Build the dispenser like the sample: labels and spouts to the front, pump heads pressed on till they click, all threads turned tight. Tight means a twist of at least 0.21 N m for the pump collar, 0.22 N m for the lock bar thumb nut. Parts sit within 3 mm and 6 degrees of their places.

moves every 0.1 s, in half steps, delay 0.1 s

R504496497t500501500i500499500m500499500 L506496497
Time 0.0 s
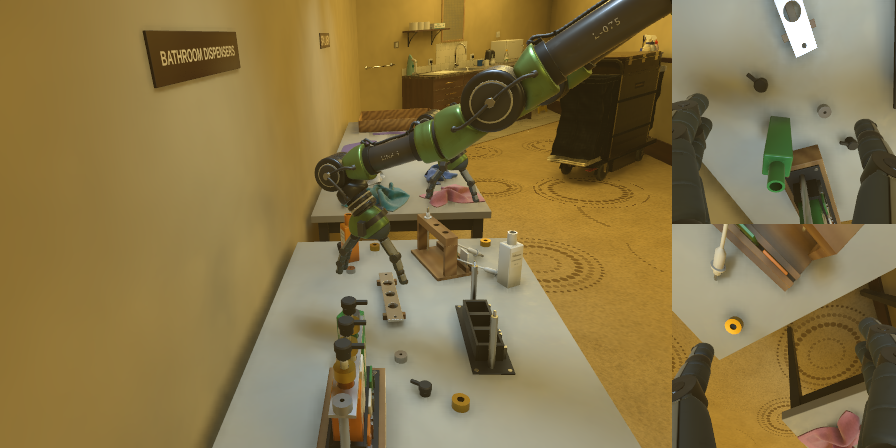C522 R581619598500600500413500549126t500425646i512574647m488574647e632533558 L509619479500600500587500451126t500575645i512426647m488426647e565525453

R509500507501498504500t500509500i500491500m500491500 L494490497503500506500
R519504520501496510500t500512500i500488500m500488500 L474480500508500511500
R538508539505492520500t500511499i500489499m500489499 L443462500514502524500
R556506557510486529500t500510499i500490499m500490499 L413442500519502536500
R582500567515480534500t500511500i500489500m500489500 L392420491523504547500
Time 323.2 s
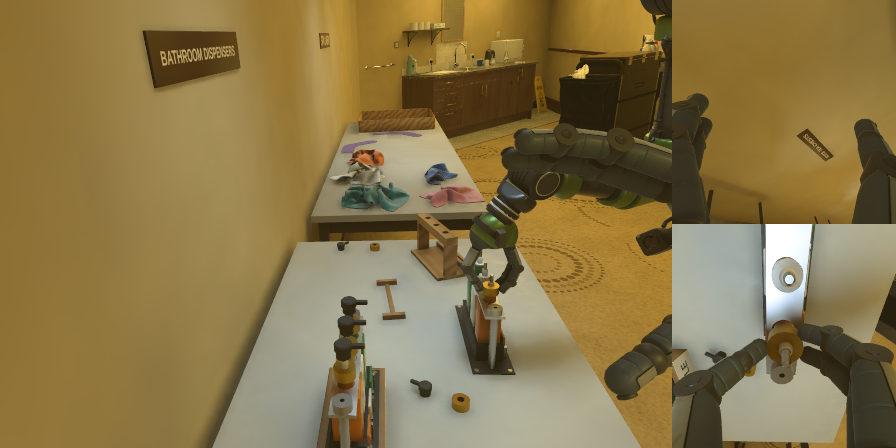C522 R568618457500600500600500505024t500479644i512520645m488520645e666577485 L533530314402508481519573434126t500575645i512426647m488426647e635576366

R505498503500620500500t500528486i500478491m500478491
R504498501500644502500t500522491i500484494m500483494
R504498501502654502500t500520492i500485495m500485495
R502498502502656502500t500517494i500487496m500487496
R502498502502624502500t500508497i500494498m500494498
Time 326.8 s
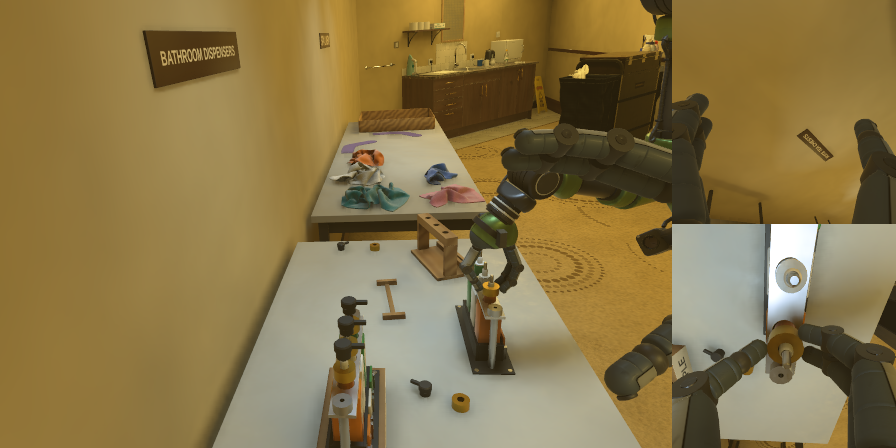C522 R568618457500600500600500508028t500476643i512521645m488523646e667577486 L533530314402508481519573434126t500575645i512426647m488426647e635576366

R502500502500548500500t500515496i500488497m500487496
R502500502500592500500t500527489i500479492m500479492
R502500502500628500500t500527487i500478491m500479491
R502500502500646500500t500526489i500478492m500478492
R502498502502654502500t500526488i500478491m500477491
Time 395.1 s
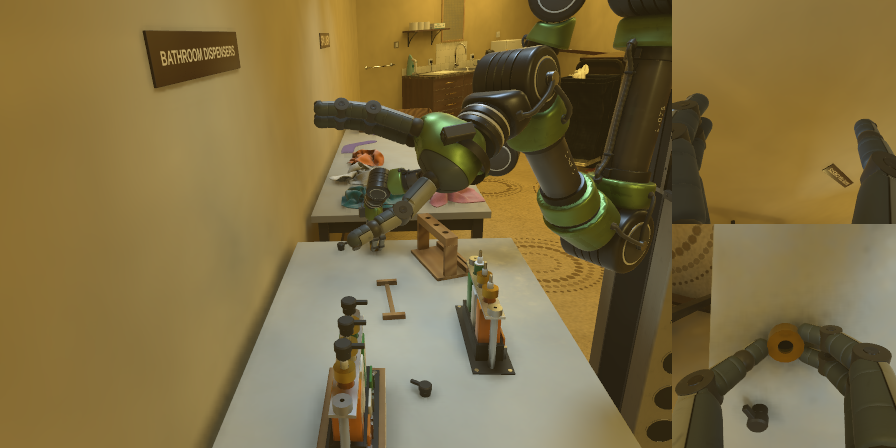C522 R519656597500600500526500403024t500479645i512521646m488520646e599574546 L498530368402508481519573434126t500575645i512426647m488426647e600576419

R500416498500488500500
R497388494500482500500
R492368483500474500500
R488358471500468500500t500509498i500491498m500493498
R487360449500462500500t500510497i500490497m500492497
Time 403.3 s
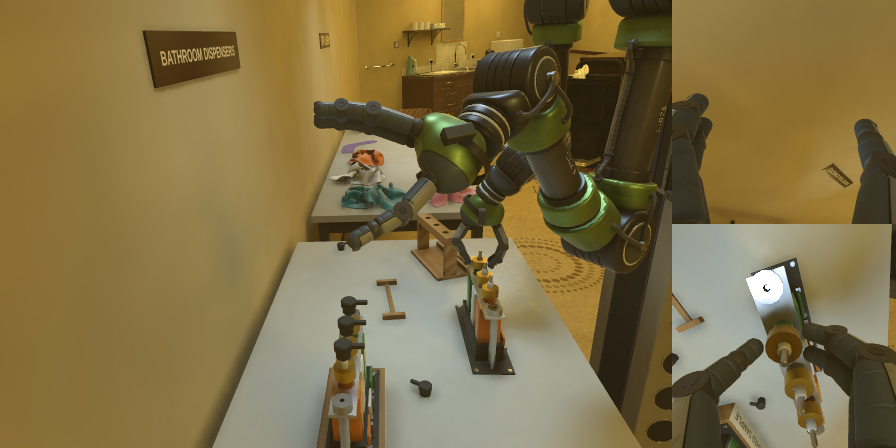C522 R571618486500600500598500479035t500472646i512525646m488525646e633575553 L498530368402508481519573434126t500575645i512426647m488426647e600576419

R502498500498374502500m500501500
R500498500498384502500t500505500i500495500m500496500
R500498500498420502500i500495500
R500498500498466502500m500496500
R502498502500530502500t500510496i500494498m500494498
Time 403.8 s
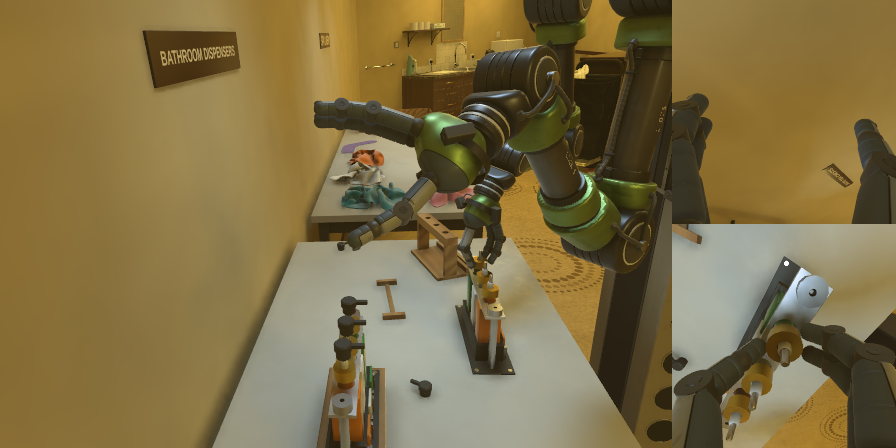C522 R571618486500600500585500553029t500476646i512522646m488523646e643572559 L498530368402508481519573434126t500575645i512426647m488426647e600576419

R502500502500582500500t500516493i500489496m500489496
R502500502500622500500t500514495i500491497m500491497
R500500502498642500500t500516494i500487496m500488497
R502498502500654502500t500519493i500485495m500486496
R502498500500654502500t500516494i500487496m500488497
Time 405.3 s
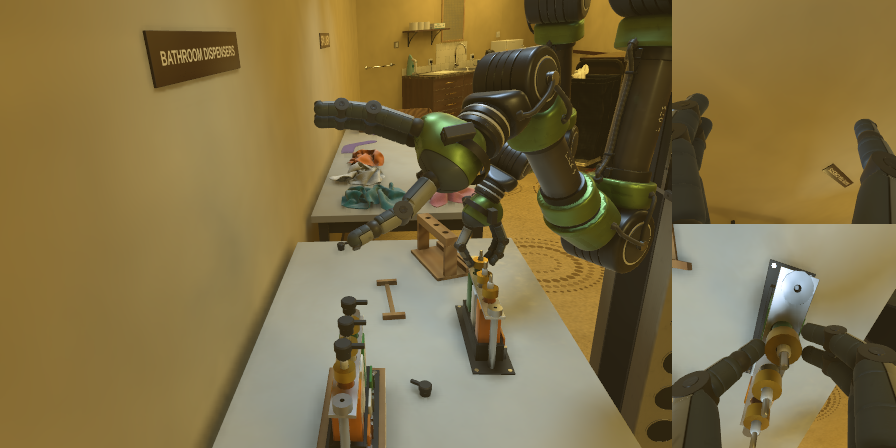C522 R572618486501600501593498537031t500475645i512524646m488523646e640573559 L498530368402508481519573434126t500575645i512426647m488426647e600576419

R498498500498492502500t500532485i500475490m500475490
R502498502498554500500t500535480i500473488m500472487
R502498502500600500500t500528486i500479492m500475490
R502498500500630500500t500521490i500484494m500480492
R502498500500646502500t500519492i500486495m500481493
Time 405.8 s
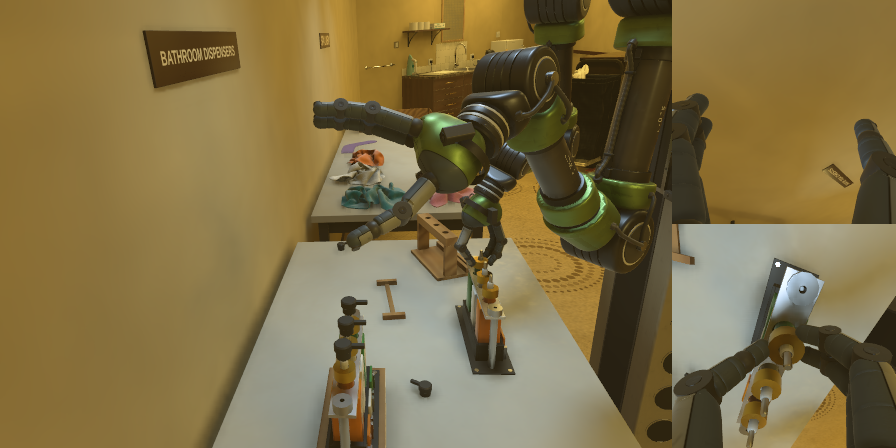C522 R571619486501600500597499524022t500480643i512519645m488521645e641572559 L498530368402508481519573434126t500575645i512426647m488426647e600576419

R502498500501656504500t500521491i500484494m500480492
R502498500501644504500t500515495i500489497m500486496
R500496500501600504500t500504499i500497499m500497499
R500496500500538502500t500499500i500501500m500501500
R500498500502462500500t500498500i500502500m500502500
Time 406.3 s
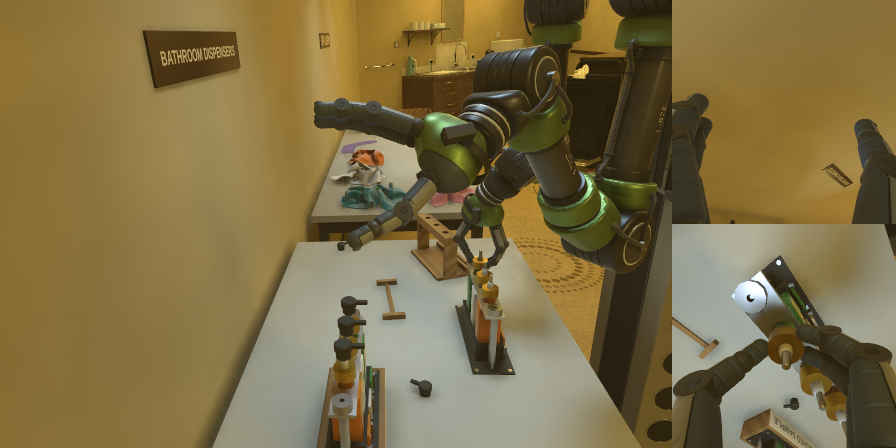C522 R571619486500600499579500438025t500478644i512519645m488521646e630576549 L498530368402508481519573434126t500575645i512426647m488426647e600576419

R502498500502402500500m500502500
R502498500500366500500m500501500
R502498502500352502500t500501499
R502498502498354502500
R502498500499364504500t500497502i500500501m500499501
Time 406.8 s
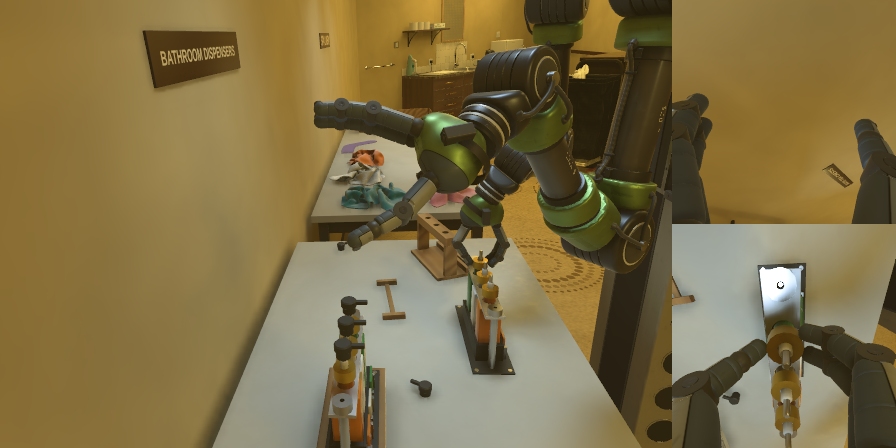C522 R571619486501600501600499506029t500476643i512521645m488523646e636574556 L498530368402508481519573434126t500575645i512426647m488426647e600576419

R500498498497402505500t500511498i500491498m500491498
R500498498497450505500t500528488i500478492m500477492
R500498500498518502500t500535480i500472487m500472487
R502498502500574500500t500528486i500477490m500476490
R502498502500616500500t500526488i500477491
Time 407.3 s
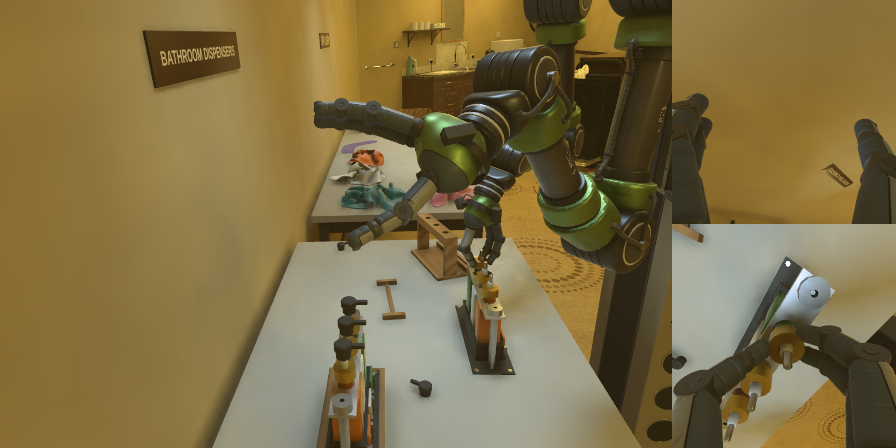C522 R571619486500600500588500548022t500480643i512519645m488520645e643572559 L498530368402508481519573434126t500575645i512426647m488426647e600576419

R502498502498640500500t500525489i500478491m500477491
R502498502498652502500m500478492
R502498502500656502500t500522491i500481493m500481493
R500498500502626502500t500511496i500491497m500491497
R500498500502578502500t500500499i500500501m500499500
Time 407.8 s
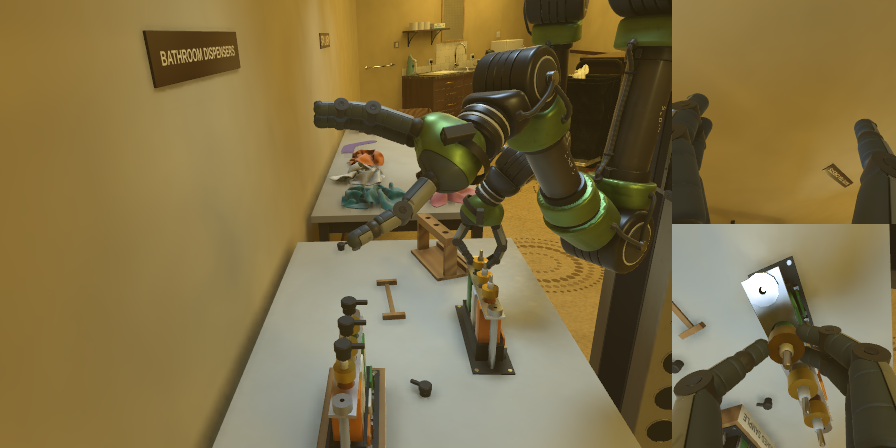C522 R571619486500600499589499454023t500479643i512519645m488520646e633575553 L498530368402508481519573434126t500575645i512426647m488426647e600576419

R500498500502506502500t500499500i500501500m500501500
R502498502500436500500t500498500i500503500m500503500
R502498502500384500500
R502498502500358502500
R502498502500352502500
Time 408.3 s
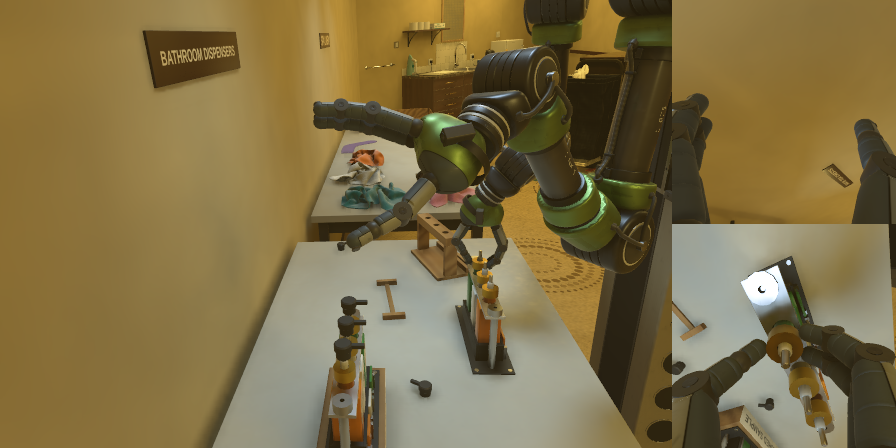C522 R571619486501600500596499472029t500476644i512522646m488523646e632575552 L498530368402508481519573434126t500575645i512426647m488426647e600576419

R502498500498356502500
R500498498499376504500
R500496498497420505500
R500498500497460505500
hold
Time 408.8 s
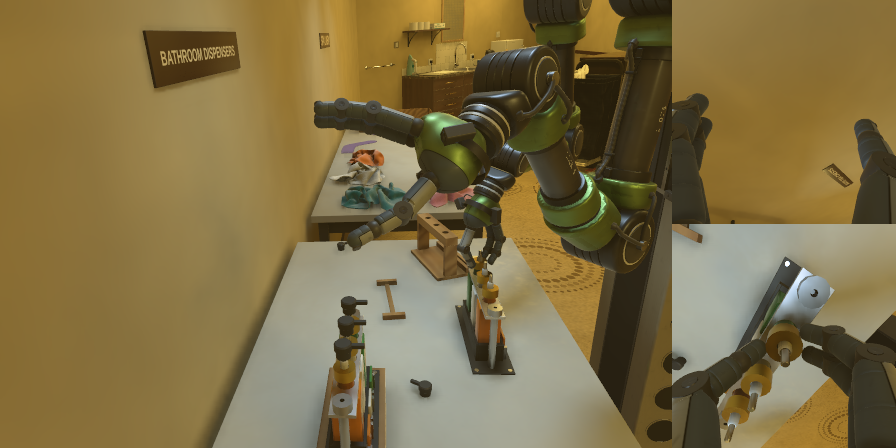C522 R571618486500600500584500554030t500476644i512522646m488523646e643572559 L498530368402508481519573434126t500575645i512426647m488426647e600576419

Ri500503500m500502500
Rt500499500
Rt500499502i500499501m500499501
R502498500502500500500t500501502i500497501m500497501
R502498500502504498500m500496501
R502500502502534498500t500502500i500498500m500498500
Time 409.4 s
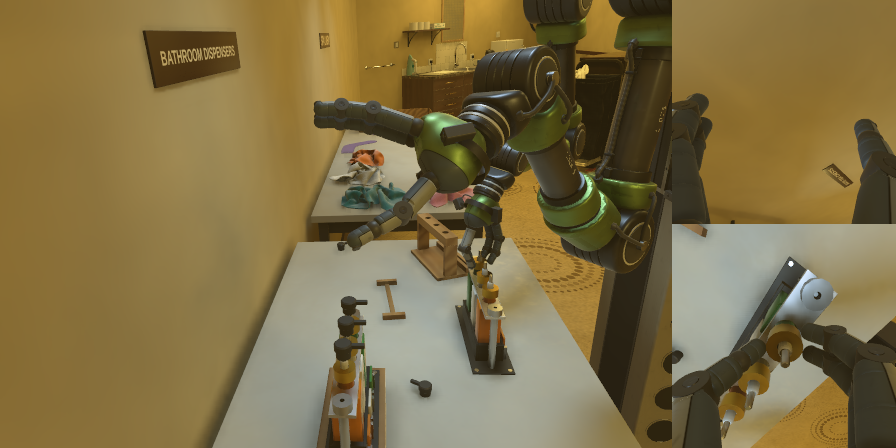C522 R571618486499600499583501556031t500475645i512523646m488524647e644571559 L498530368402508481519573434126t500575645i512426647m488426647e600576419

R502500502502576498500t500512496i500491497m500491497
R502500502502614500500t500515494i500488496m500488496
R500500502502638502500t500513496i500490497m500490497
R500498500500648502500t500511497m500491498
R500498500501654504500t500510497
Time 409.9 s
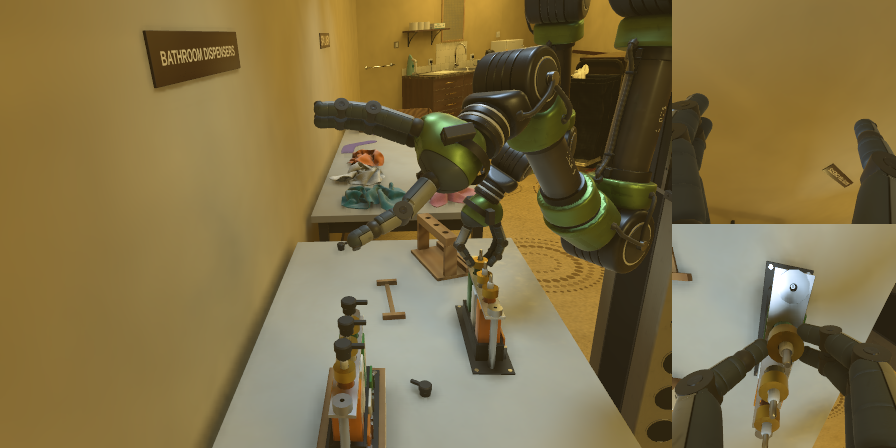C522 R571619486502600501600498508024t500479644i512520646m488520646e637573557 L498530368402508481519573434126t500575645i512426647m488426647e600576419

R502498500501630504500t500505499i500495499m500496499
R502498500502582502500t500500499i500500501m500500499
R502498502502512500500t500499500i500502500m500502500
R502498502500440498500t500498500i500503500m500503500
R502500502500386498500t500498500i500503499m500503500
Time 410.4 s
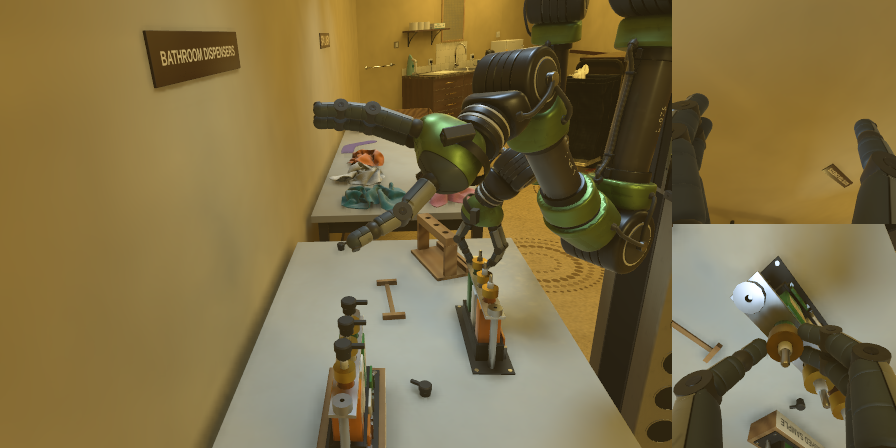C522 R571619486500600500578500437027t500477645i512521647m488521646e629576547 L498530367402508481519573434126t500575645i512426647m488426647e600576419

R502500502500358500500
R502498500498350502500t500498500
R502498500496354503500i500501500
R500496498496372503500t500503501i500497501m500497501
R500496498496416503500t500507499i500496500m500495499
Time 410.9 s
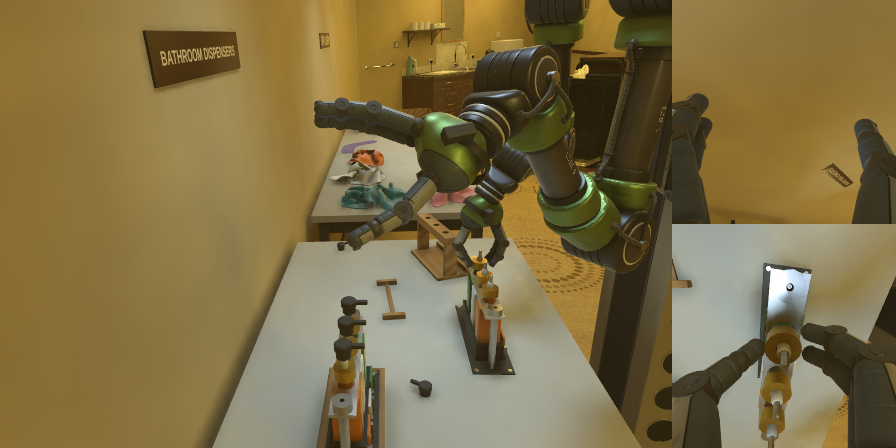C522 R571619486502600502597498522033t500474645i512524646m488524646e639573558 L498530368402508481519573434126t500575645i512426647m488426647e600576419

R500498498496470503500t500522492i500484495m500484495
R502500502498536500500t500531484i500476490m500476490
R502500502500588500500t500522489i500483493m500480492
R502498502500624500500t500518493i500485495m500482494
R502498502500644502500t500513496i500489497m500487496
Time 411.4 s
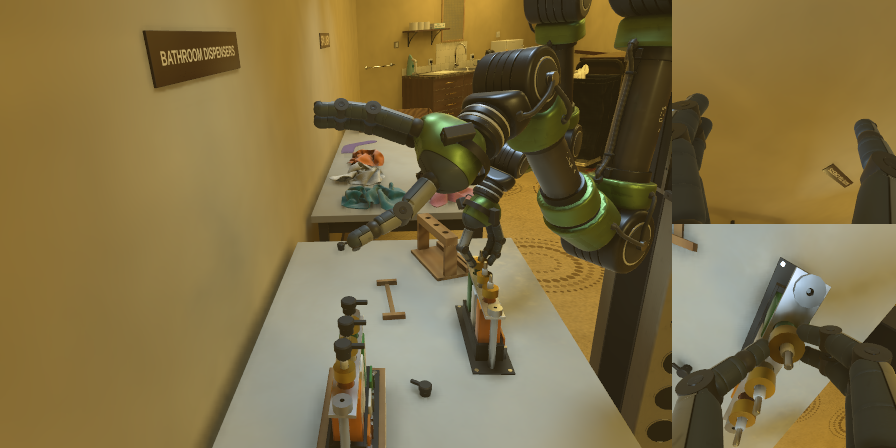C522 R571619486501600501593498538022t500480643i512519645m488520646e641572559 L498530368402508481519573434126t500575645i512426647m488426647e600576419

R502498500501654504500t500516494i500487496m500485495
R502498500503652504500t500513495i500490497m500488496
R500498500503614504500t500505498i500496499m500495499
R500498500502560502500t500499500i500501500m500501500
R500498502502482502500t500499500i500502500m500502500
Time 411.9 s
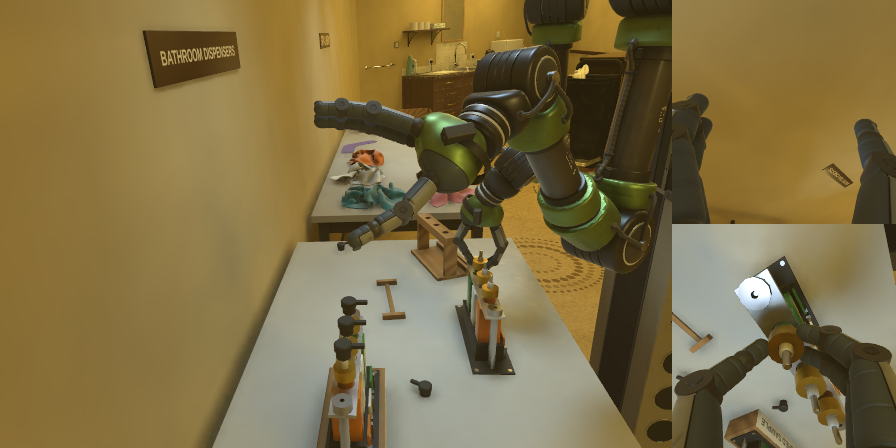C522 R571619486501600500583499444024t500479644i512519646m488520646e630576549 L498530368402508481519573434126t500575645i512426647m488426647e600576419

R502498502502418500500t500498500i500503500m500503500
R504498501500372500500
R502498502498354500500
R502498500498352500500
R502498500498358500500t500498501i500501501
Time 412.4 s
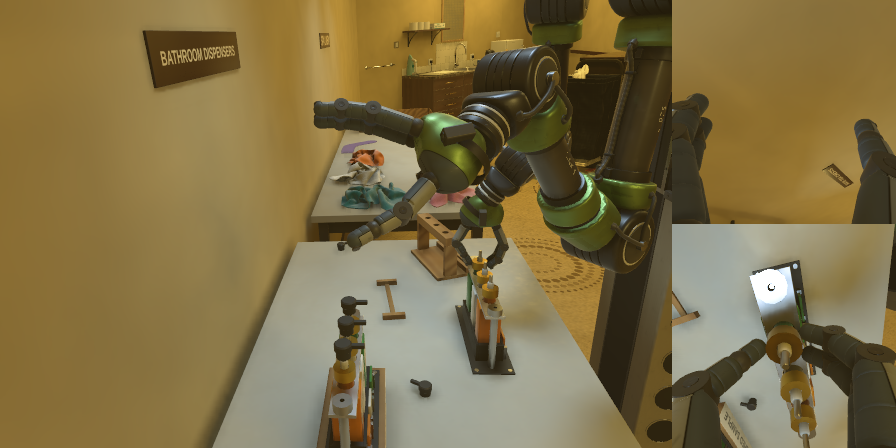C522 R571619486502600501599498489030t500475644i512522646m488523646e635574555 L498530368402508481519573434126t500575645i512426647m488426647e600576419

R500498498496390503500t500503500i500498500m500497500
R498496498496434503500t500518494i500486496m500485496
R500498500498498502500t500533483i500474489m500473489
R502498502500558502500t500534481i500473488m500472487
R502498502500604502500t500526487i500478491m500476490
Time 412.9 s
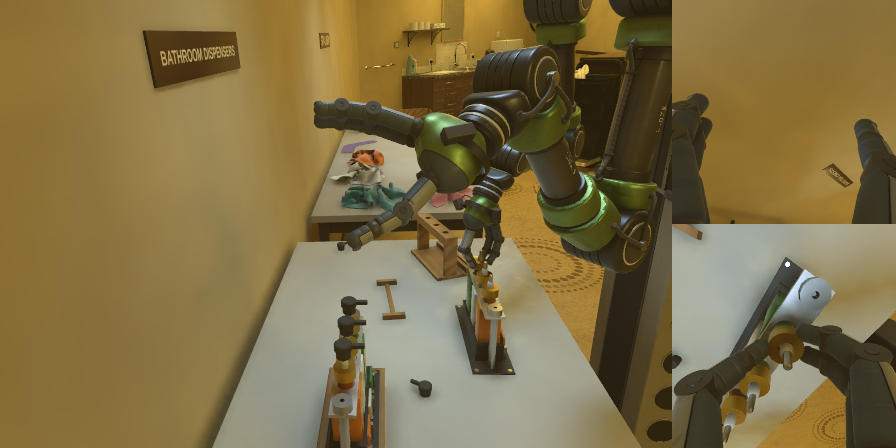C522 R571619486501600501585499553023t500480643i512519645m488520646e643572559 L498530368402508481519573434126t500575645i512426647m488426647e600576419

R502498502500634502500t500520492i500483494m500481493
R502498500501650504500t500519492i500484494m500482493
R502498500501656504500i500485494
R500498500501640504500t500512496i500491497m500489497
R500496500503594504500t500502500i500498500m500498500
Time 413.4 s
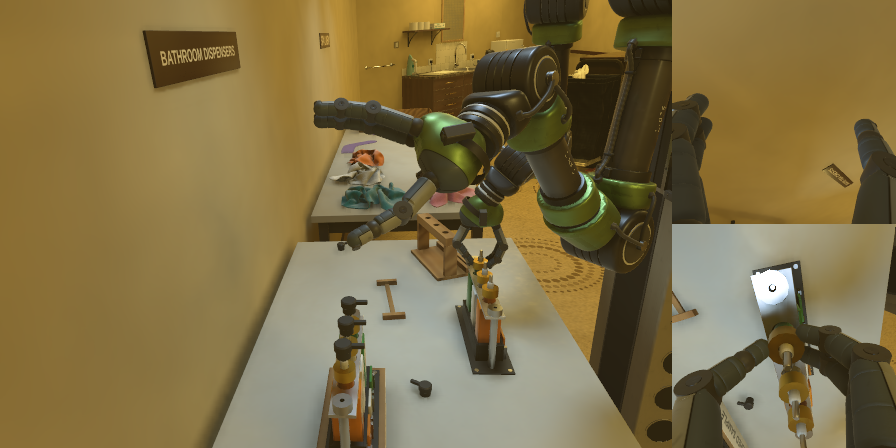C522 R571619486502600500596498470023t500480643i512519645m488520645e633575553 L498530368402508481519573434126t500575645i512426647m488426647e600576419

R500498500502530502500t500499500i500501500m500501500
R500498500502456502500t500498500i500502500m500502500
R502500502500398500500i500502500m500502500
R502498502500364500500
R502498502498352500500t500501499
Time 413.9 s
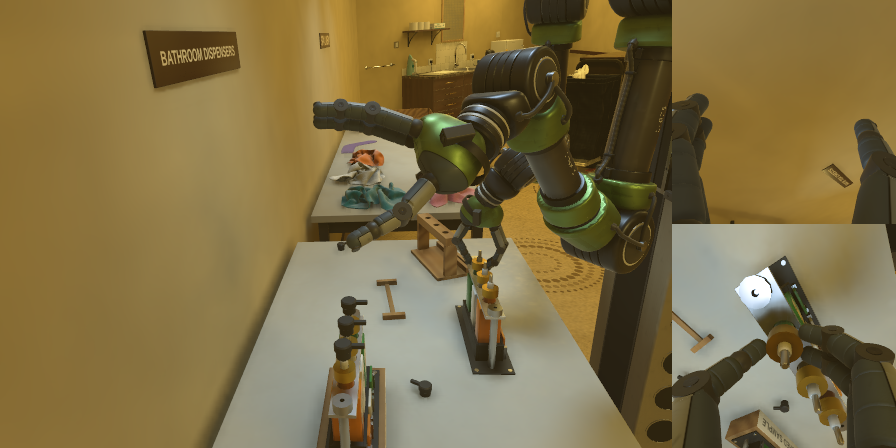C522 R571619486501600501590499457029t500476644i512522646m488522646e632575551 L498530368402508481519573434126t500575645i512426647m488426647e600576419

R502498500498354500500
R502498500496366503500t500497502i500499501m500498501
R500498498496408503500t500513497i500489497m500488497
R500496500496458503500t500530486i500476490m500475490
R500498500498524502500t500539477i500470485m500469484
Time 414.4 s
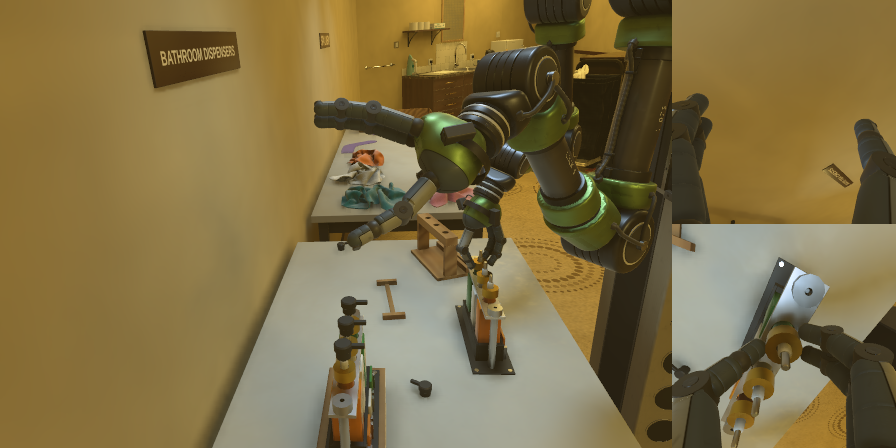C522 R571619486501600501587498549026t500477644i512520646m488520646e642572559 L498530368402508481519573434126t500575645i512426647m488426647e600576419

R502498502500578502500t500532482i500474488m500473487
R502498502500618502500t500527487i500477491m500475490
R500498502500640502500t500524489i500479492m500478491
R500498500500652502500t500523491i500481493m500480492
R500496500503656504500t500520492i500483494m500482493
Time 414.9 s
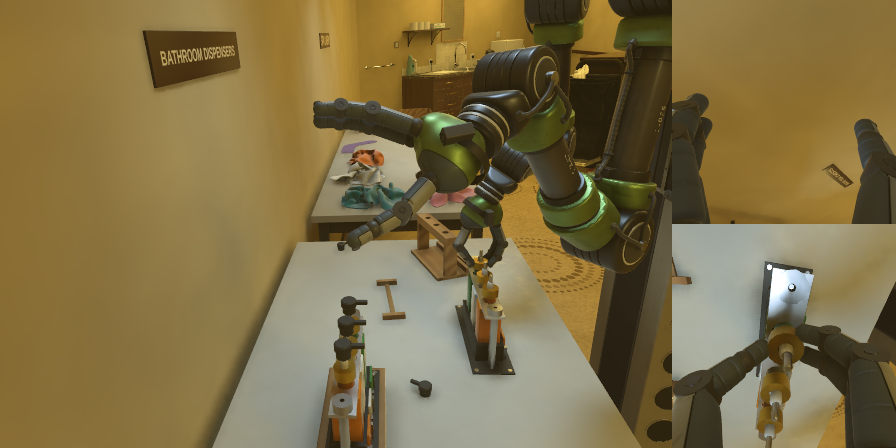C522 R571619486502600500600498505022t500480643i512519645m488520646e637573557 L498530368402508481519573434126t500575645i512426647m488426647e600576419

R500496500503624504500t500509497i500492498m500492498
Rt500500499i500501500m500501500
R502496502502498502500t500499500i500502500m500502500
R502498502500428500500t500498500i500503500m500502500
R502498502500378500500
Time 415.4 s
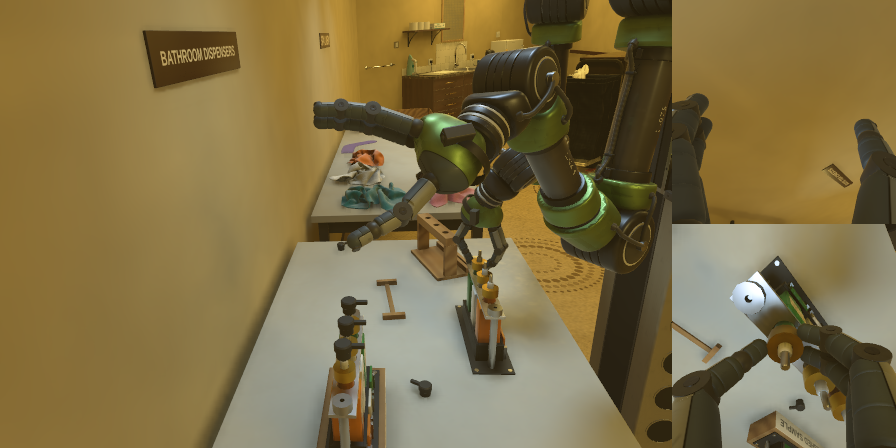C522 R571619486501600500581500442027t500477644i512521646m488522646e631576549 L498530367402508481519573434126t500575645i512426647m488426647e600576419

R502498502500356500500m500501500
R502498502498352500500
R502498500498356500500
R500498498496382503500t500500501i500499500m500499500
R500498498497426505500t500514496i500489497m500488496
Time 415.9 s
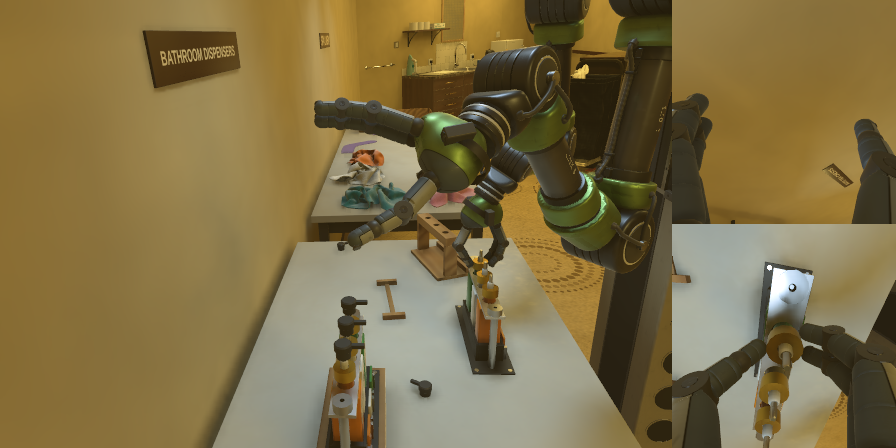C522 R571619486502600502596497526030t500476644i512522646m488523646e639573558 L498530368402508481519573434126t500575645i512426647m488426647e600576419

R500498500498484502500t500529487i500476491m500476491
R502500502500548502500t500535480i500471487m500471487
R502500502500596500500t500529485i500476489m500475489
R502498500500628502500t500527487i500477490m500475490
R502498500500646502500t500525489i500478492m500476491
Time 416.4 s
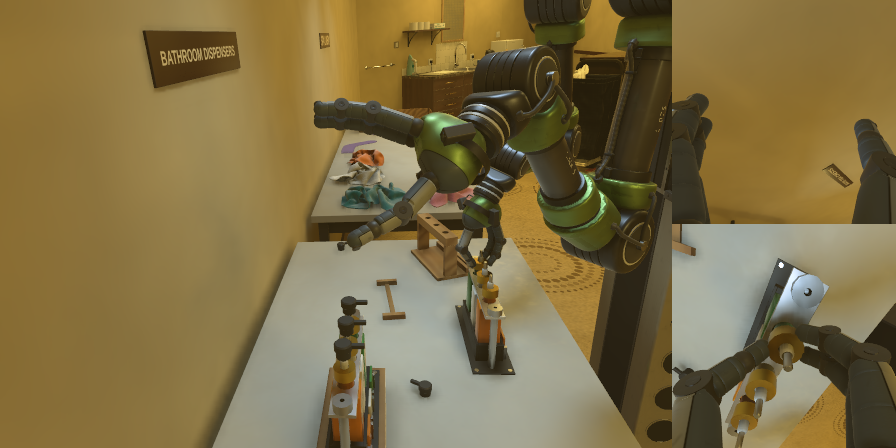C522 R571619486501600501594498534022t500480643i512518645m488520645e640572559 L498530368402508481519573434126t500575645i512426647m488426647e600576419

R500498500501654504500i500479492m500477491
R500498500501646504500t500517494i500485495m500484495
R500498500503604504500t500505499i500495499m500495499
R500498500502546502500t500499500i500501500m500501500
R502498502502470502500t500499500i500502500m500502500
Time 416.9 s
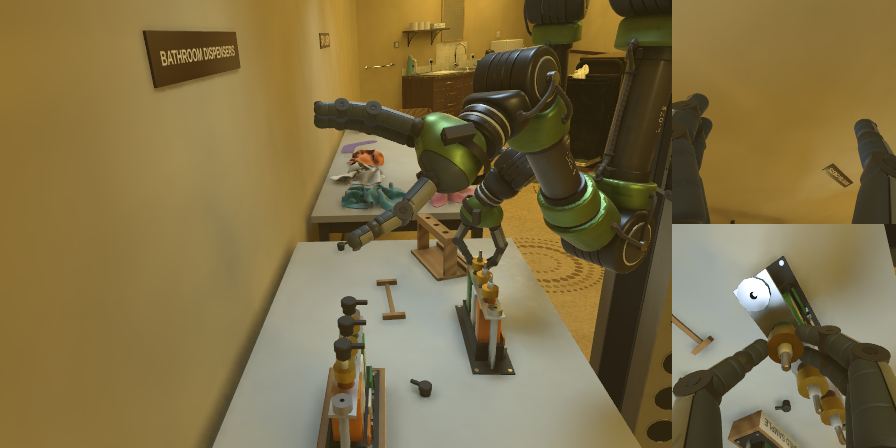C522 R571619486501600499581499442024t500479644i512519646m488520646e630576549 L498530368402508481519573434126t500575645i512426647m488426647e600576419

R502500502500408500500t500499499i500502499
R502500502500368500500
R502498502498352500500m500501500
R502498500498354500500
R502498500498362502500t500501500
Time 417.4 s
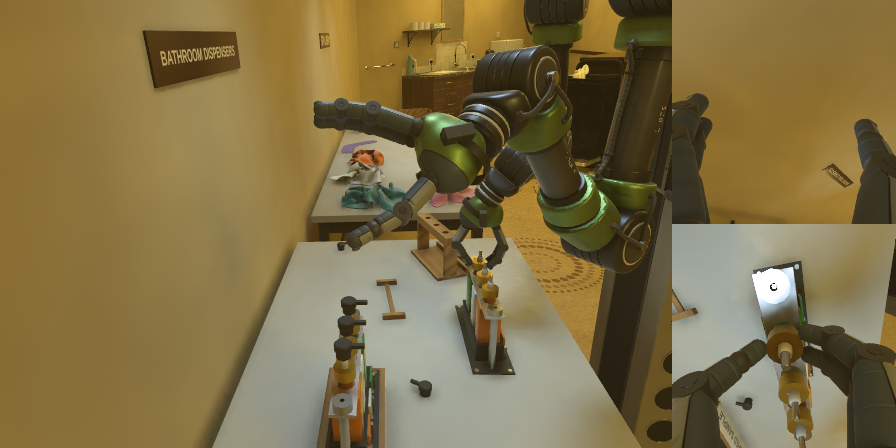C522 R571619486502600501600498493028t500476643i512521645m488522646e635574555 L498530368402508481519573434126t500575645i512426647m488426647e600576419

R500498498497398505500
R498496498497440505500
hold
Rt500501499
R502500502i500499500
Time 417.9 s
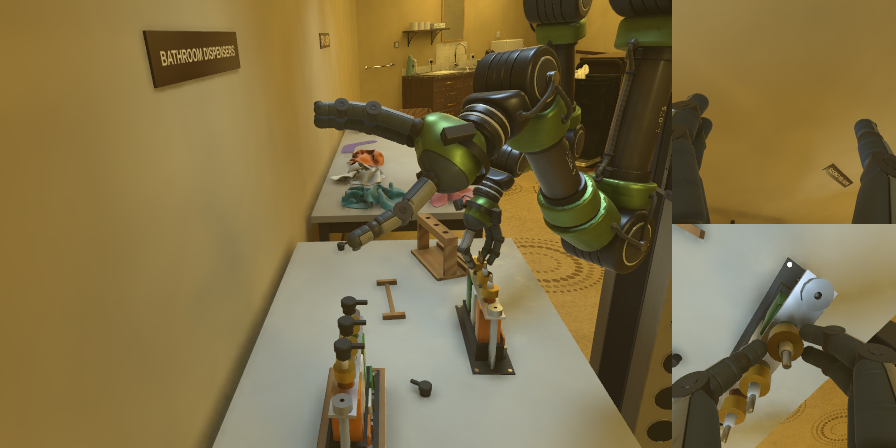C522 R571619486500600501583500556029t500476643i512522645m488523646e643572559 L498530368402508481519573434126t500575645i512426647m488426647e600576419

Rt500501499
Rt500499502i500500501m500498500
R504500501500502500500t500514497i500488497m500486496
R505500503500518498500t500521493i500483495m500482494
R505500503500556498500t500518493i500486495m500485495
R503500504500596500500t500519492i500485494m500484494
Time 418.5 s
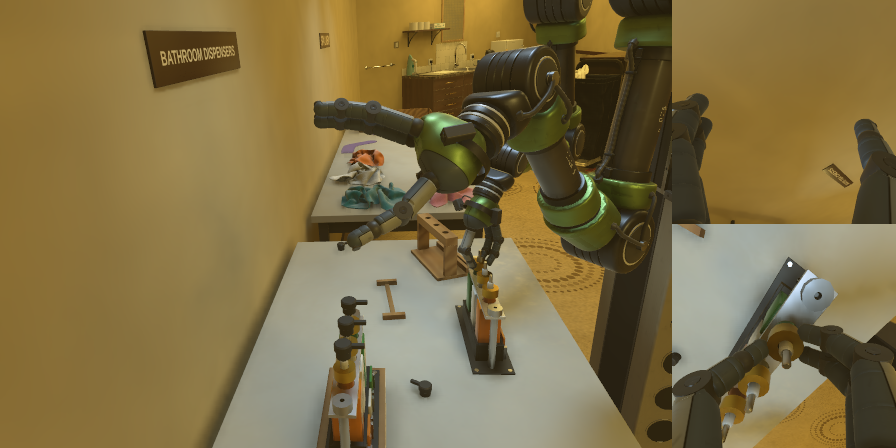C522 R571619486500600500584500555024t500479643i512520645m488519645e643572559 L498530368402508481519573434126t500575645i512426647m488426647e600576419

R502500502500626500500t500520492i500483494m500483494
R500500500500644502500t500523491i500480493m500480493
R500500500502652502500t500525489i500479492m500479492
R502500500503648504500t500520492i500483494m500483494
R502500500502608502500t500507498i500494498m500494498
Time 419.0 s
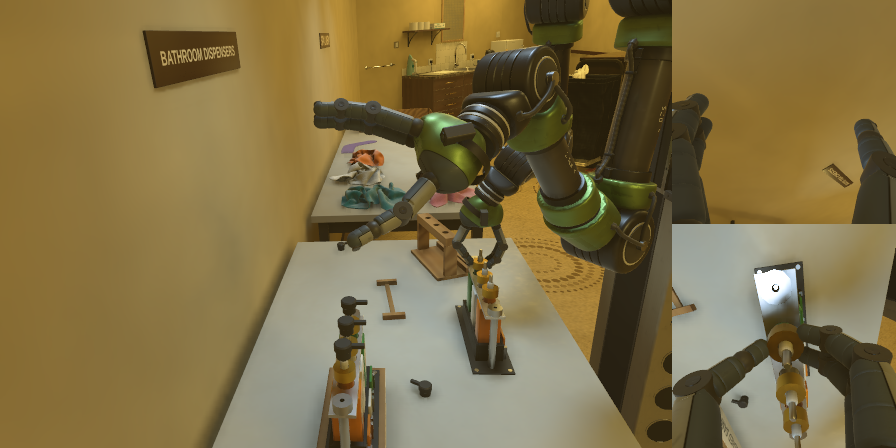C522 R571619486502600500597498476023t500480643i512519645m488519645e634575554 L498530368402508481519573434126t500575645i512426647m488426647e600576419

R502500502502552502500t500499500i500501500m500501500
R502500502500474500500t500498500i500502500m500502500
R502500502500410500500i500502500m500502500
R504500501500368500500
R502498502498352500500
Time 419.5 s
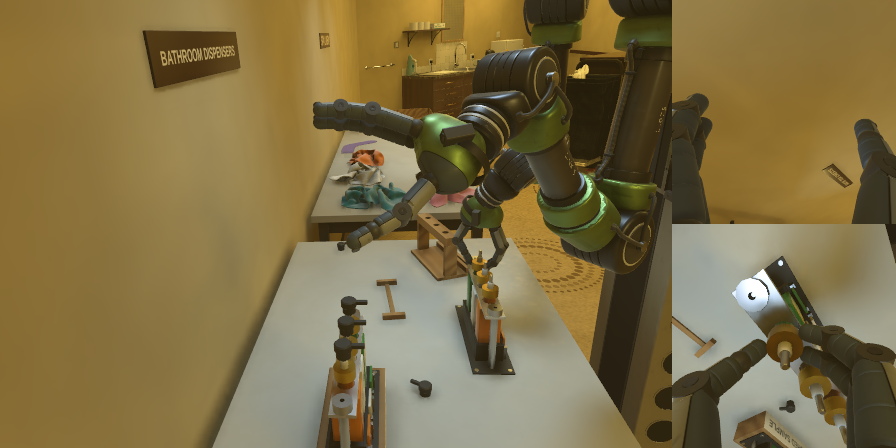C522 R571619486501600500587499451028t500477643i512522645m488521646e631576550 L498530367402508481519573434126t500575645i512426647m488426647e600576419

R502498500498352500500
R500496500496358503500t500496502i500501501m500500501
R500496498496392503500t500507499i500494499m500493499
Rt500525490i500480493m500480493
R500498498498504502500t500539477i500469485m500469485
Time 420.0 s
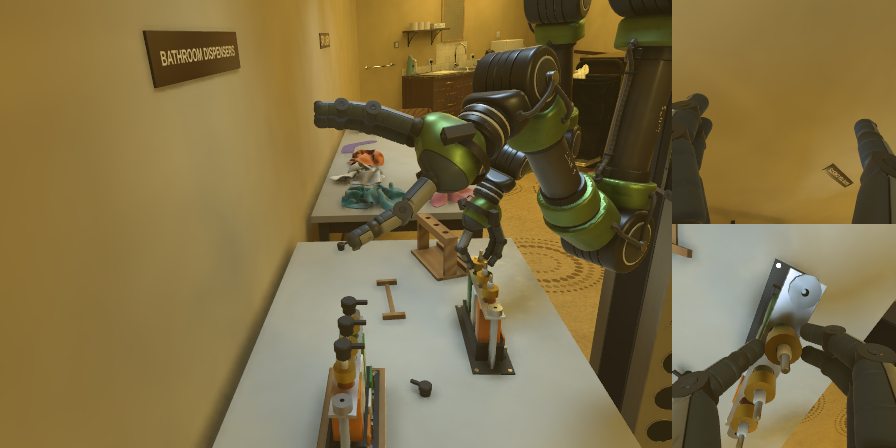C522 R571619486502600501589498546029t500475644i512522646m488521646e642572559 L498530368402508481519573434126t500575645i512426647m488426647e600576419

R502498500498564502500t500535480i500473488
R502498502500608502500t500530485i500476490m500472488
R502498502500636502500t500525489i500479492m500476490
R502498500500650502500
R502498500501656504500t500524490i500481493m500477491
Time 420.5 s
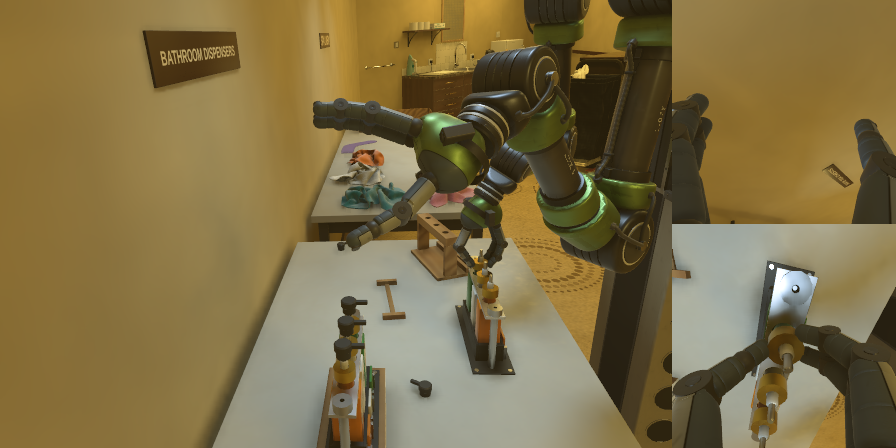C522 R571620486502600501599498511022t500480643i512518645m488519645e638573558 L498530368402508481519573434126t500575645i512426647m488426647e600576419

R500498500501636504500t500514495i500489497m500487496
R500496500503590504500t500502500i500499500m500499500
R500496500502522502500t500499500i500501500m500501500
R500498500502448500500t500498500i500502500m500502500
R502498502500392500500t500499499
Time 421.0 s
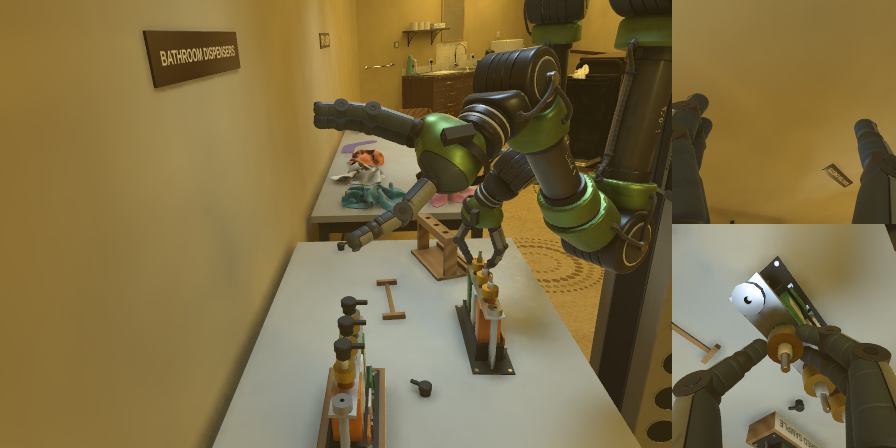C522 R571619486501600500578499437025t500477644i512519645m488521646e630576548 L498530367402508481519573434126t500575645i512426647m488426647e600576419

R502500502500360500500i500501499
R502498502498352500500
R502498500496356503500
R500498500496370503500
R500498498497410505500
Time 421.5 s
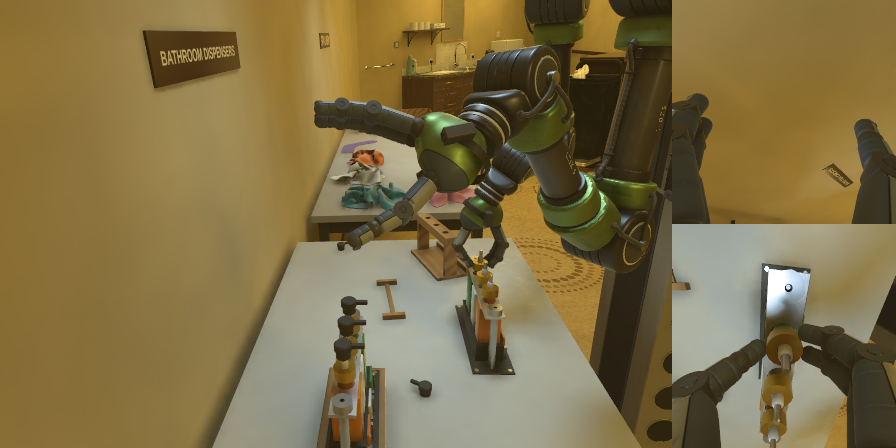C522 R571620486502600501598498520028t500476643i512521645m488522646e639573558 L498530368402508481519573434126t500575645i512426647m488426647e600576419

hold
Rt500501500
R502498502498496500500
hold
hold
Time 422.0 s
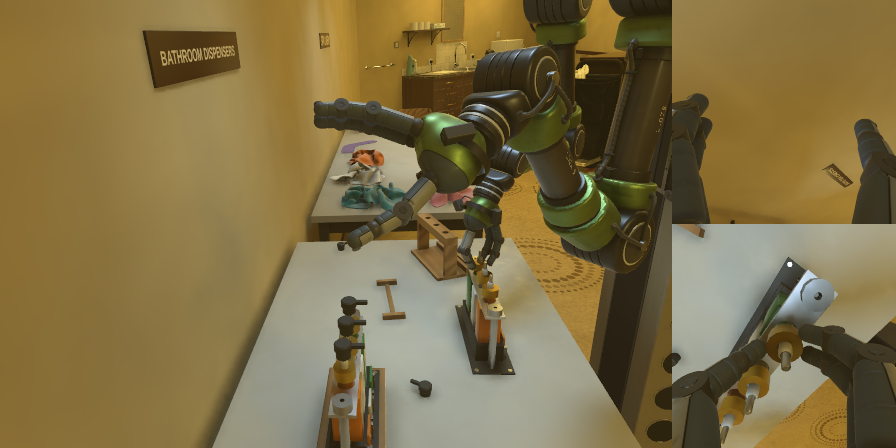C522 R571619486500600500583500556028t500476643i512521645m488522646e644572559 L498530368402508481519573434126t500575645i512426647m488426647e600576419

Rt500499501i500503502m500500501
Rt500496502i500499502m500496501
Rt500496502
Ri500496500m500495499
R502500500i500495500m500499499
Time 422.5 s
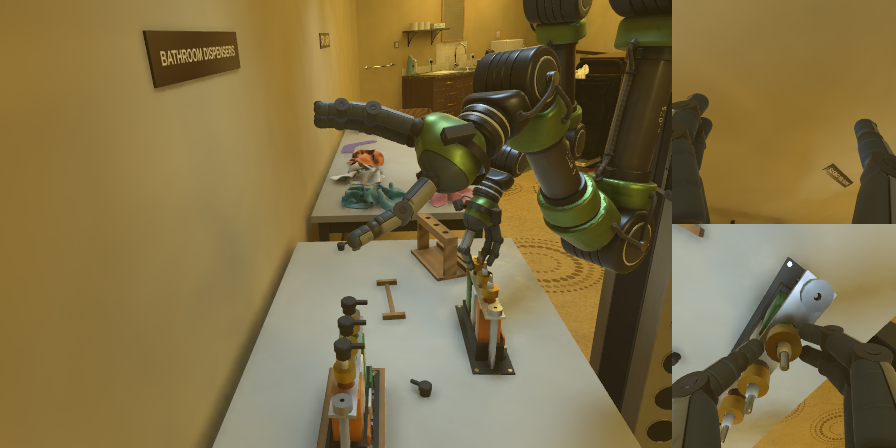C522 R571619486500600500583500556031t500472645i512520646m488520647e644572559 L498530368402508481519573434126t500575645i512426647m488426647e600576419

Ri500495500
Ri500499500
Rt500513496i500492497m500490497
Rt500524491i500483493m500481493
Rt500529487i500477490m500476490
Ri500477490
R502498500500508500500i500476490m500476490
